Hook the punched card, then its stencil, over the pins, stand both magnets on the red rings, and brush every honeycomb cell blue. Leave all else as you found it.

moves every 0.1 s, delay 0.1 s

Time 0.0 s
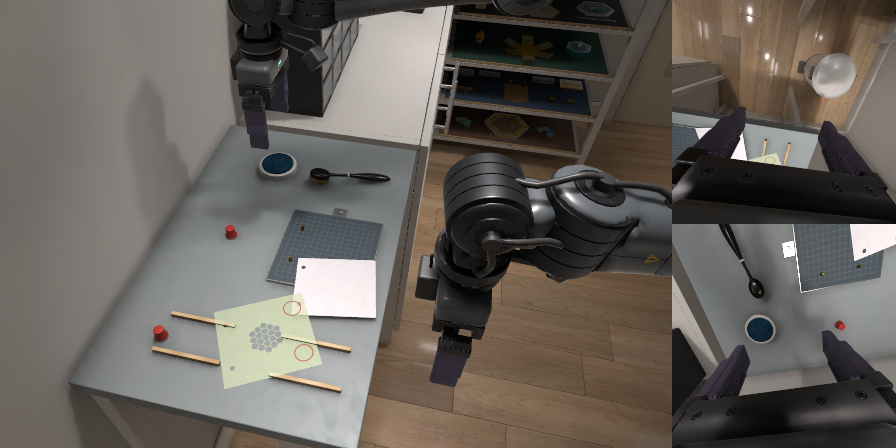C546 R473625423500600500479500402094e563568435 L534631328500600500479500402094e623585319

hold
B501500504
B505499514
B511499528
B516499541
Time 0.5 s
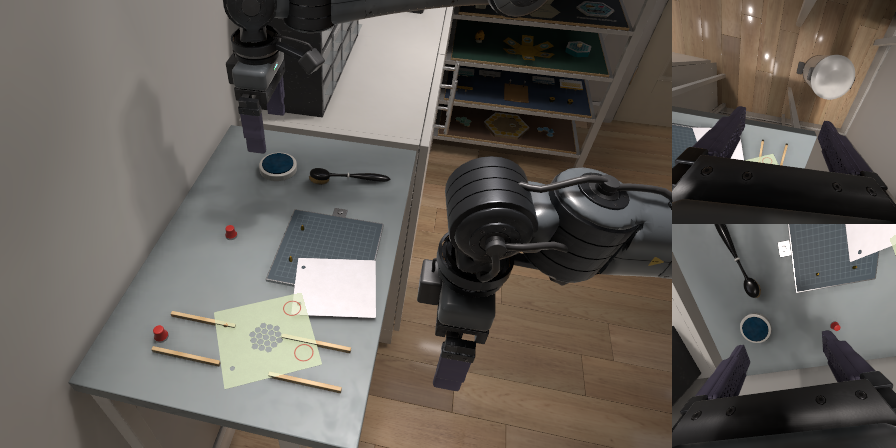C546 R471625419500600500482500402094e561568434 L534632326500600500482500402094e624585319

B520498553
B523498562
B525498568
B527498571
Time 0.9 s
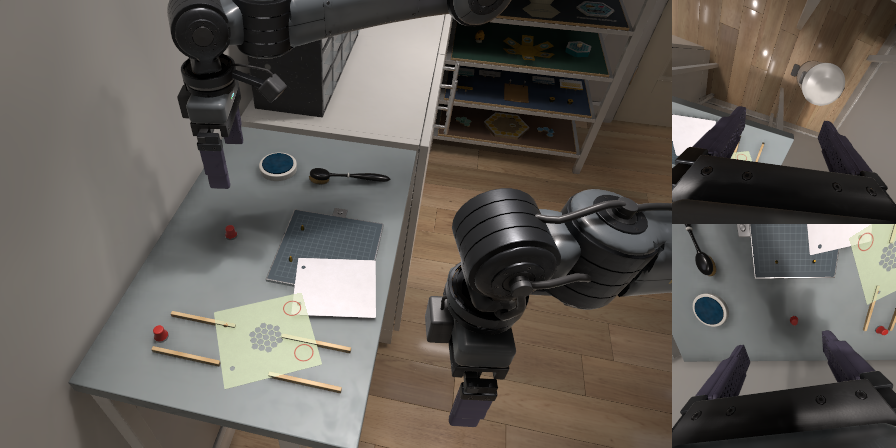C546 R457625396500600500499500400094e545568427 L535631316500600500498500400094e625585324

B527498572
B526498570
B524498566
B522498558
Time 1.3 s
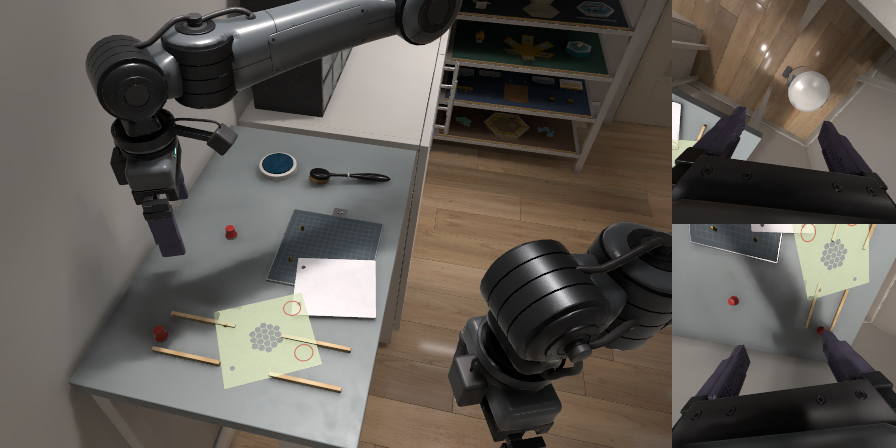C546 R447625368500600500518500402094e525567413 L539631304500600500518500402094e626585330

B518499548
B513499537
B508499524
B504499510
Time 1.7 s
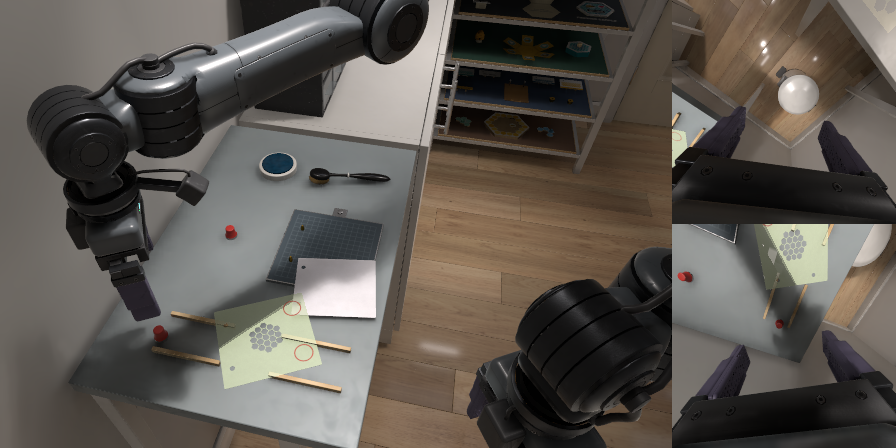C546 R443625342500600500534500406094e513567401 L544631294500600500534500406094e626585334

hold
hold
hold
hold
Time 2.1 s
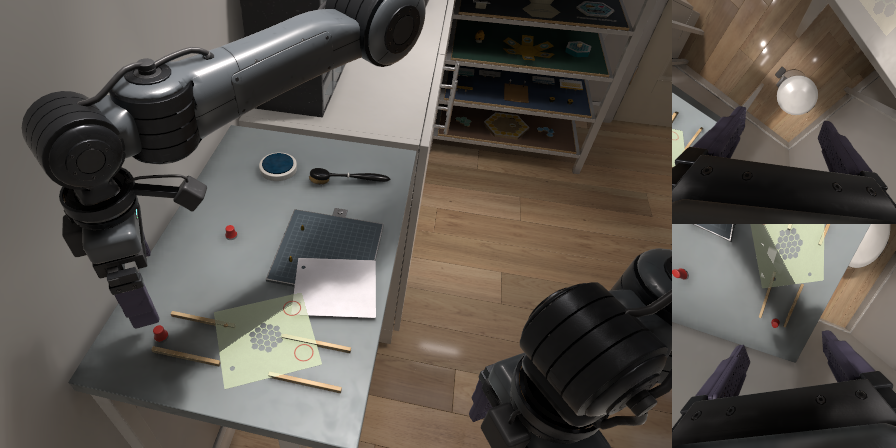C546 R443625341500600500534500406094e512568400 L545631294500600500534500406094e625585334

hold
R504503503500496500460 L498502509501496502460
R508505506500492500460 L495504519501491503460
R512508510501489501460 L493507529502486505460
R514510511500486501500 L490509535502482507500
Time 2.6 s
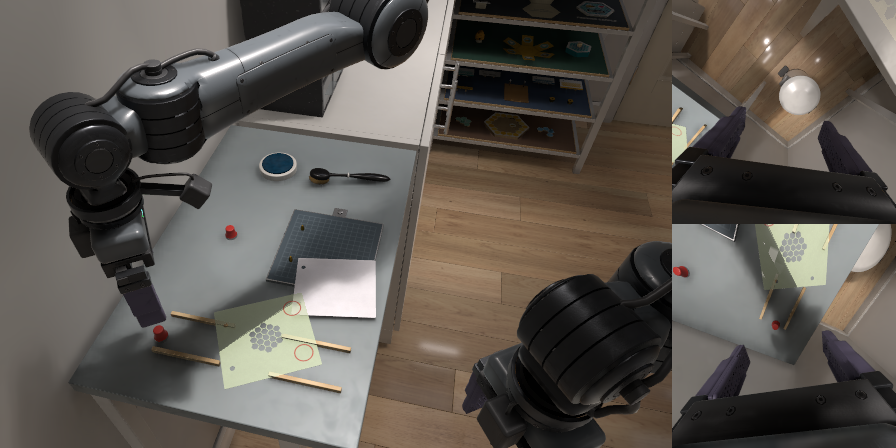C546 R445626343500600500540500408093e514570401 L543632298498600501541502409094e627584335

R517512513500483501460 L488510543503480508500
R519513515501481501460 L487510546503478508460
R521514516501479501470 L487511547504478508460
R523516517501478501500 L487511547505478508469
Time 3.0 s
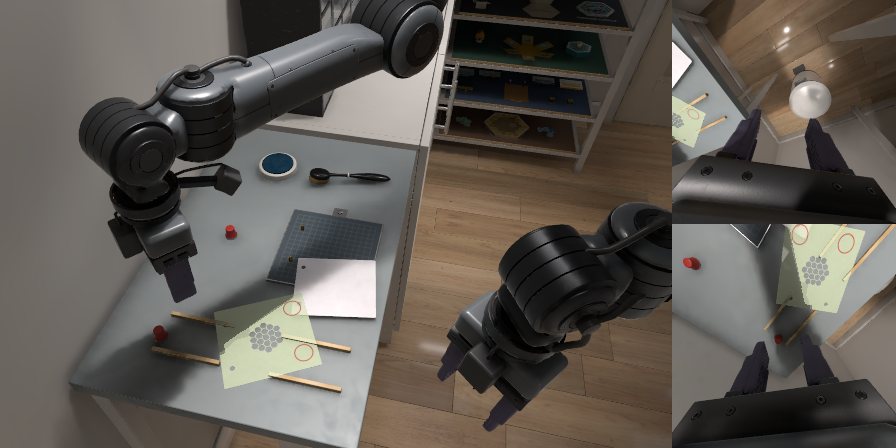C546 R451630347498600500559501419042e521577408 L539636313488599502562509422058e635582329

R524517519501477501500 L487510548505479508500
R525517520501477501500 L487511548506480508500
R525517519501478501500 L487511547506481508500
R526518521501478500500 L487510549507482507500
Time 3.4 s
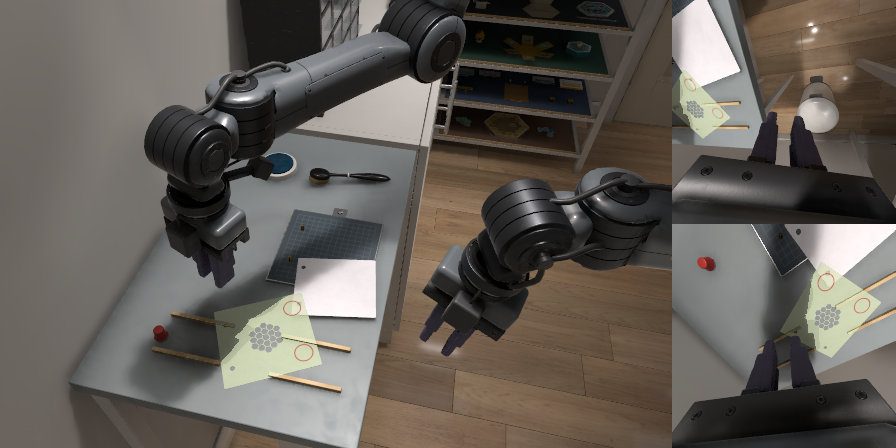C546 R461637356496600501583504444020e531584417 L533641334475597502582522447020e632583313

R524518519501479500500 L488510546507483507500
R522517518501481501500 L488510545506483507500
R519516515501483501500 L490511538505485506500
R516515512501486500500 L491512531505487505500
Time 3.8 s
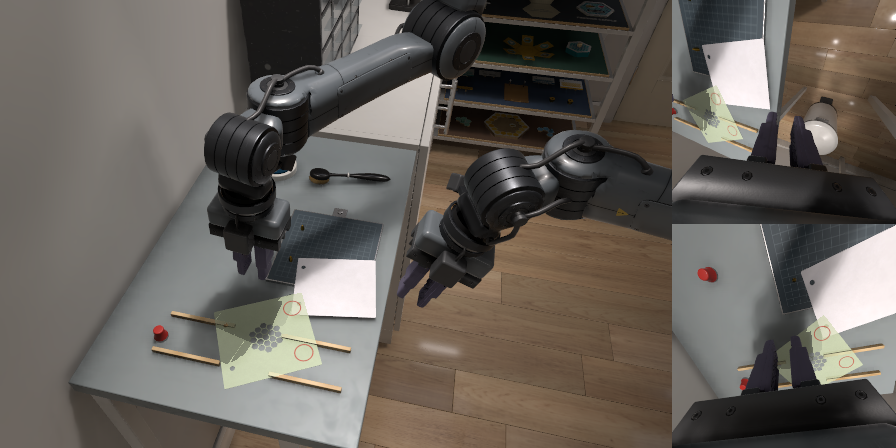C546 R473646365494600501597506477020e539588427 L526646357463593502590537478020e624586320

R512514508500489500500 L494513523505490504500
R508512506500491501500 L496511516503492503500
R504506503 L498506508502495502500
R501502501500499500500
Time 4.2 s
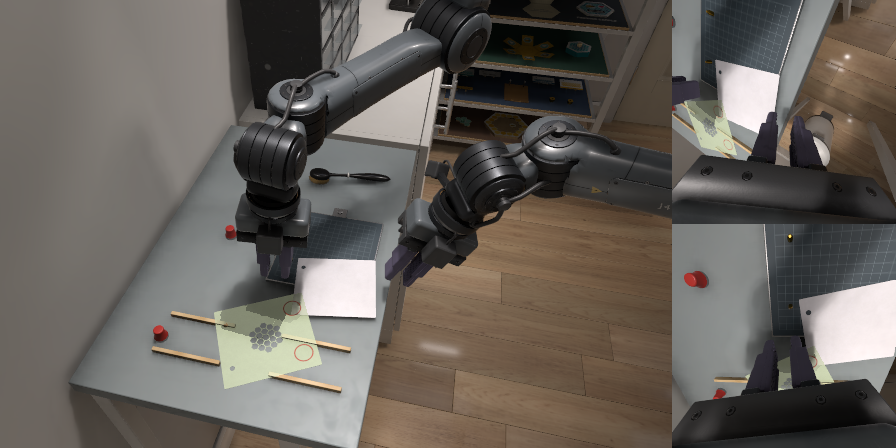C546 R478652370493600500600507496020e542589434 L523652368457590501590543496020e623586331

R500500499
hold
hold
hold
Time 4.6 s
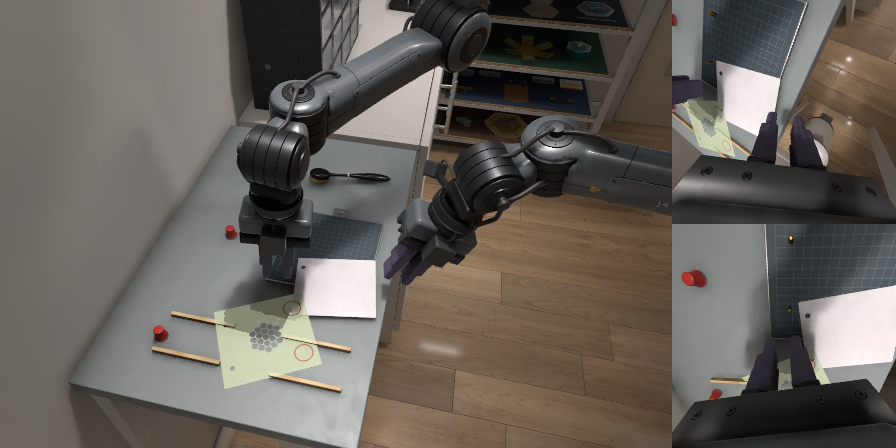C546 R479652370493600500600507497020e542589434 L523652368456590501590544498020e623586332

R500506499
R500512500
R500512501
R501509500
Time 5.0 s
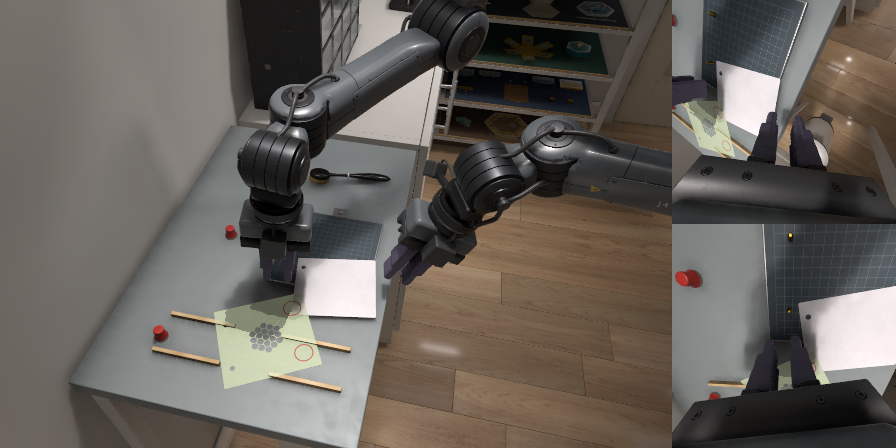C546 R479654370493600500600507497020e541589435 L523652368456590501590544498020e623586332

R501507500
R501506500
R505503500
R511501499
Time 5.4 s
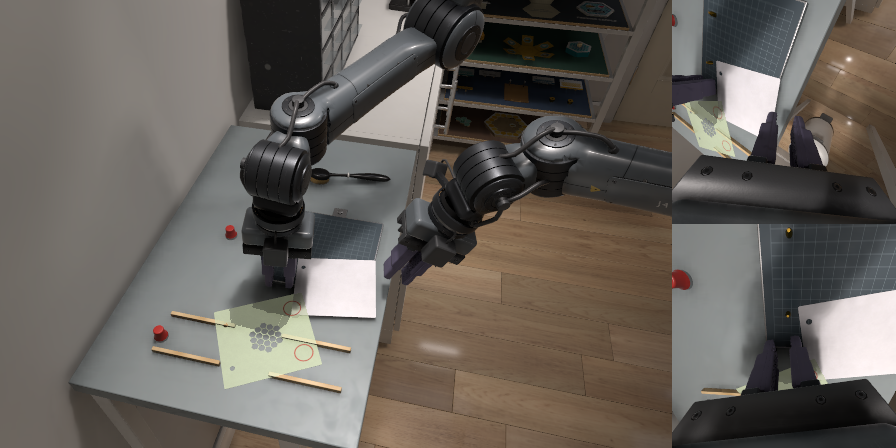C546 R479658370493600500600507497020e540589436 L523652369456590502590544498020e623586332

R516501499
R516501499
R514501500
R512500500
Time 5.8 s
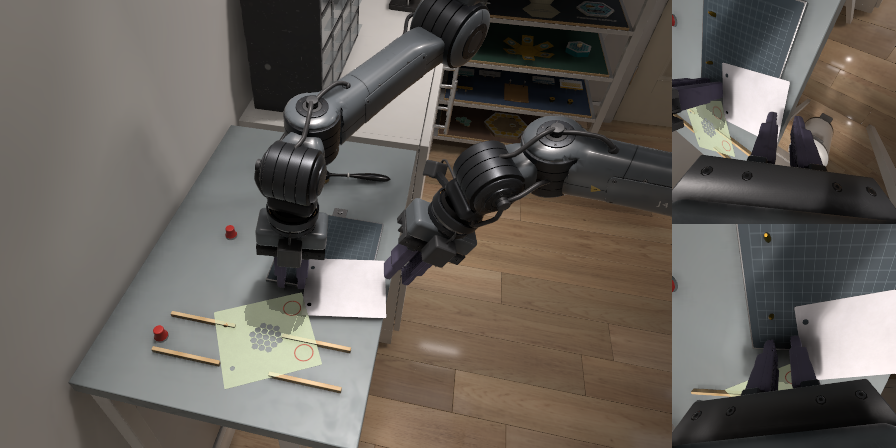C546 R484658370493600500600507497020e543589438 L523652368456590502590544498020e623586332

R506495500
R499489500
R496485500
R497486500
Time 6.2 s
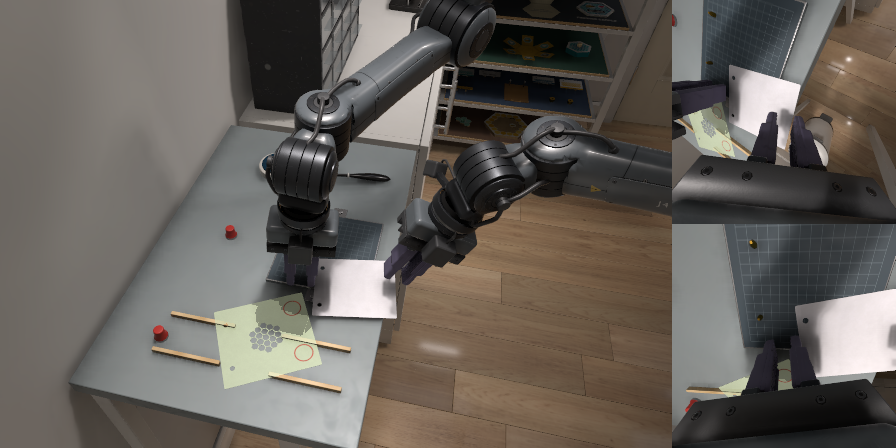C546 R487657370493600500600507497020e546589438 L523652369456590502590544498020e623586332

R499492500
hold
hold
R500506500 L499505499500500509500
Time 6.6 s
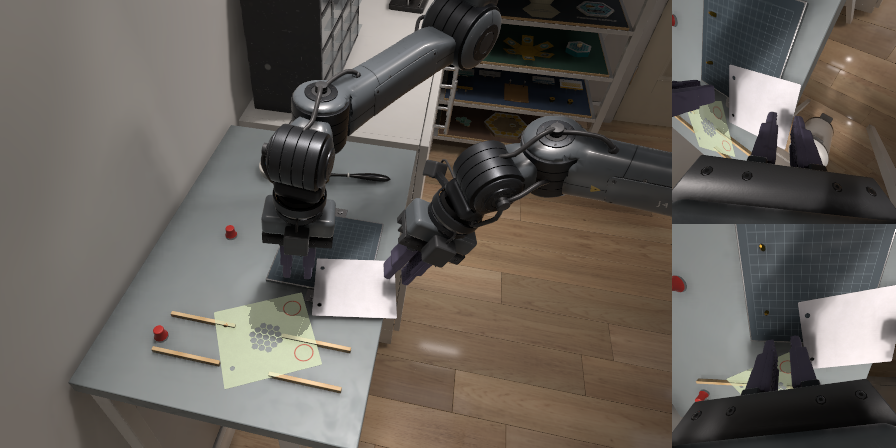C546 R486652370493600500600507497020e547590437 L523652368456590502590544498020e623586332

R500513500 L499509499500500518500
R502514500 L501511500501500513500
R500511500 L500510501
R498507500 L498507500
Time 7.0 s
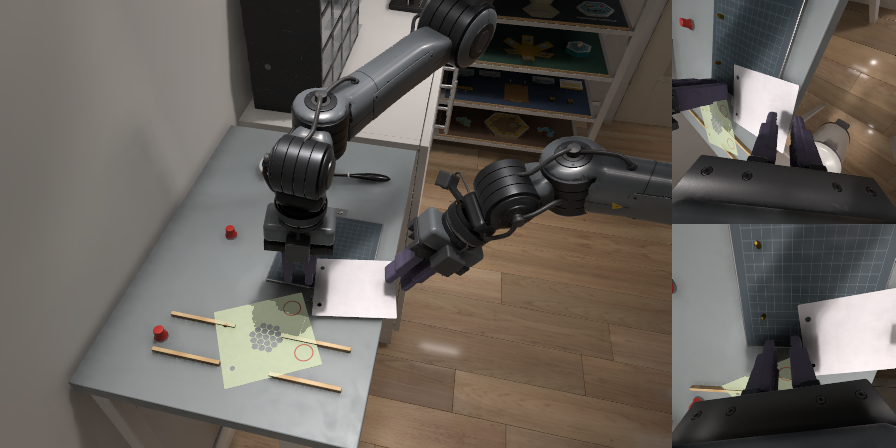C546 R487656370493600500600507497020e545589438 L523655368442582502582558498020e628584329

R500505500 L500505500
hold
hold
hold
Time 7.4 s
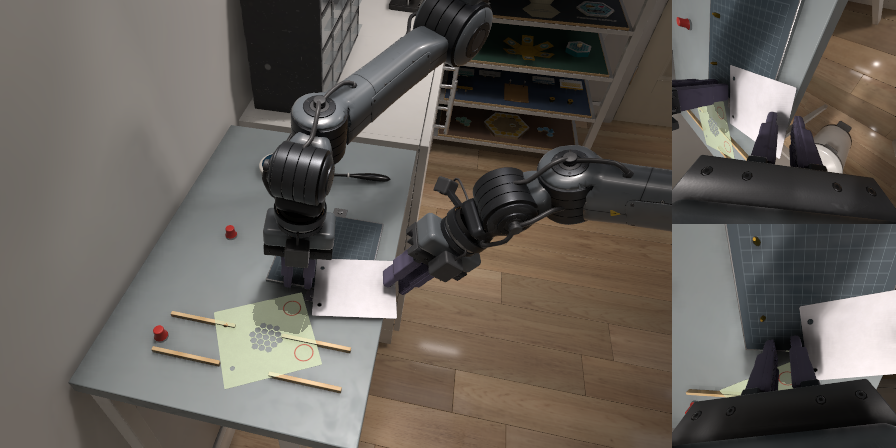C546 R486658370493600500600507497019e544589438 L523658369441581502581559498020e628584329

hold
hold
hold
L502500500
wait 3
L500501499
L500502499
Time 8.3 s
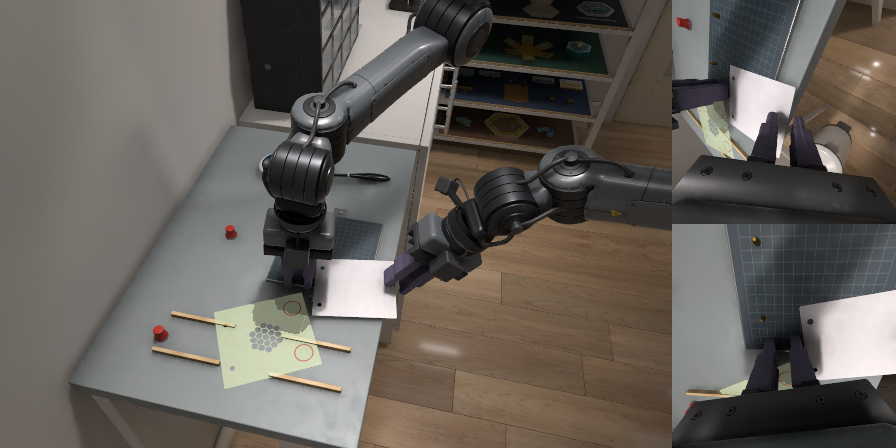C546 R486658370493600500600507497019e544589438 L523658369441581502581559498020e628584329

R504501499 L499502500500500501500
R506501499 L497501500e496502497
R506501500 L497500500500500501500
R505501500 L497499500500500502500
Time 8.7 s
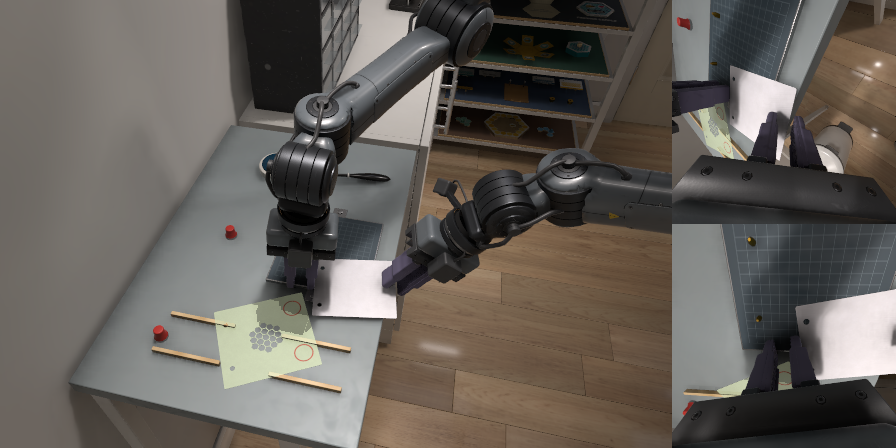C546 R487658369493600500600507497019e545589439 L522658368441580502580559498020e627585328

L499497501500500505500
L500495500500500508500
L500492499500500510500
L498489500501500512500
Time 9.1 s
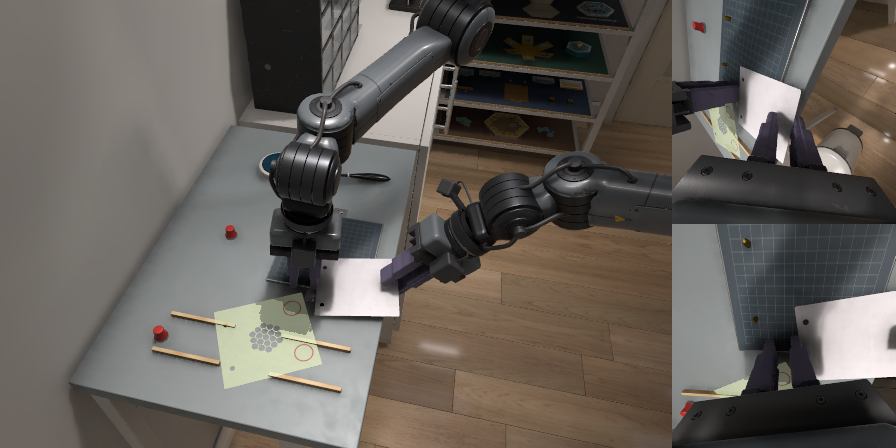C546 R488658369493600500600507497020e545589439 L521657368434575502575566498020e628585327

L494487501501500513500
L492486501501500513500
L492486500501500514500
L494486500500500514500
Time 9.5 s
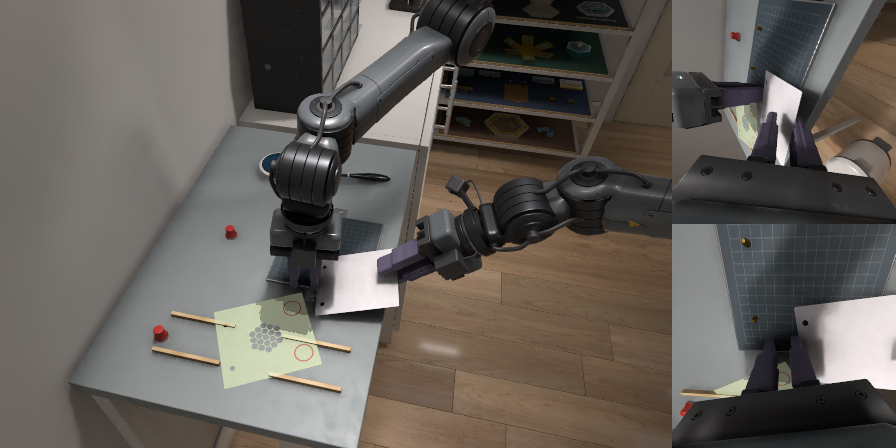C546 R488658369493600500600507497020e545589439 L519651369420560503560580499020e631584324

L495488500500500512500
L496491501501500510500
L498495500500500506500
hold
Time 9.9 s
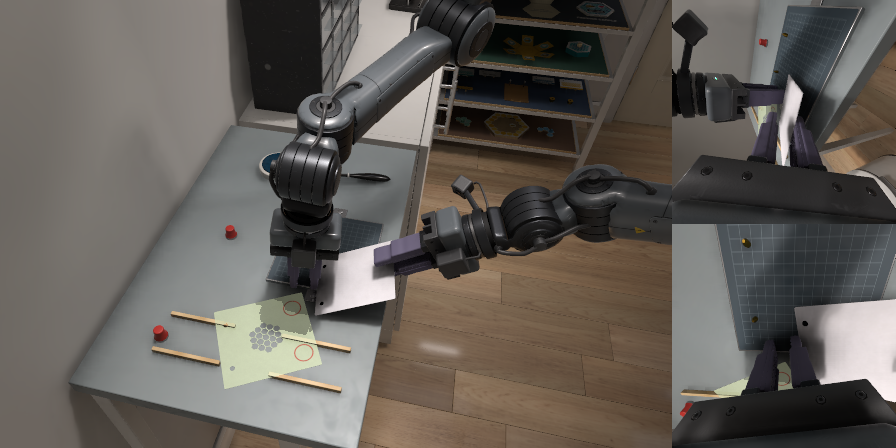C546 R488658369493600500600507497020e545589439 L517646369412547503547588499020e631584323

hold
hold
L500501500500500500480
hold
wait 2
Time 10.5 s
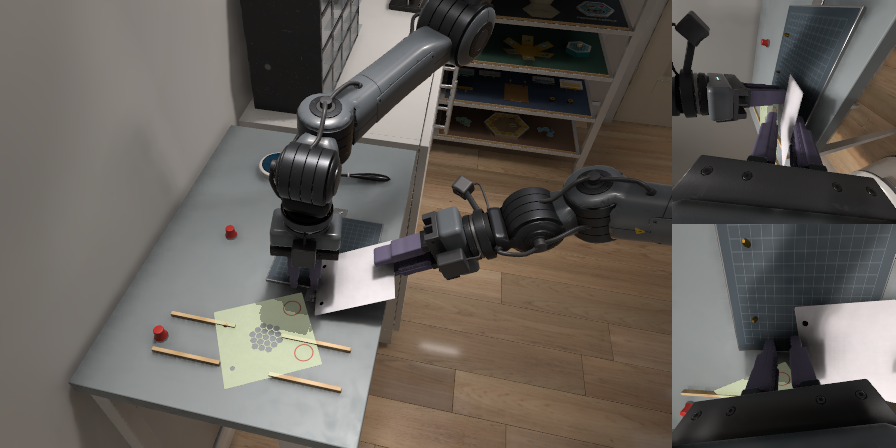C546 R488658369493600500600507497020e545589439 L517646369411545502545589498020e631584323

hold
hold
hold
hold
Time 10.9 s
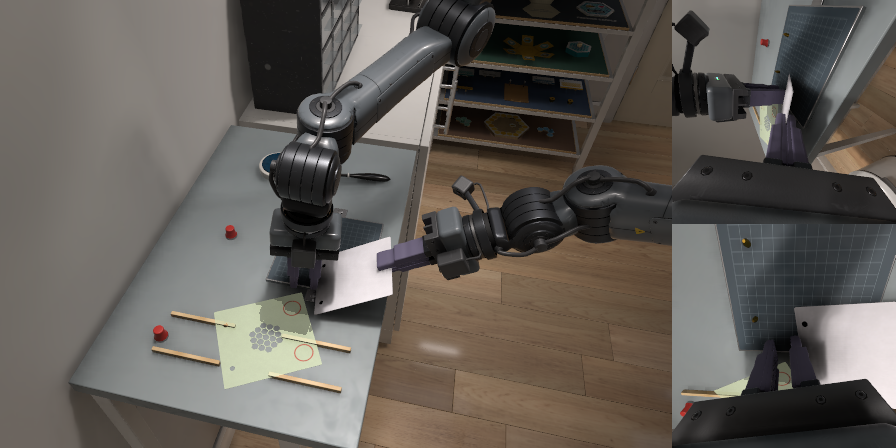C546 R488658369493600500600507497019e545589439 L517646369411545502545589498000e631584323

R498498500 L501495501
R494492501 L503488501
R492483500 L502488506501503504500
R493474500 L499496515501506508500e493502493
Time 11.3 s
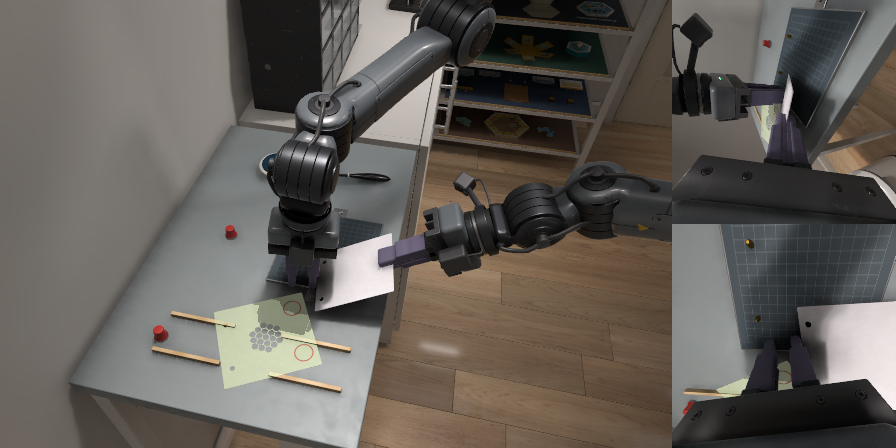C546 R487657370493600500600507497020e545589438 L517644369411545502545589498000e632583323

R494475502500505500500 L495505524502508512500
R493482507499513499500 L493511530502510514500
R493490511498520499500 L494514528502509513500
R493495513498525500500 L496515519501506509500
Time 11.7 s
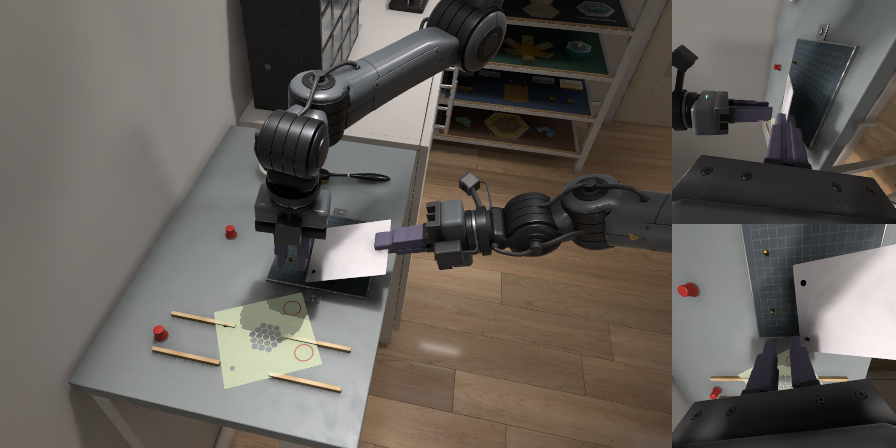C546 R484647371493600500599506488020e549590435 L515645379406530514530595496000e627585322

R493497514498527500500 L498512511501504505500
R493497515498528499500
R494497514498528499500
R493497513498528499500
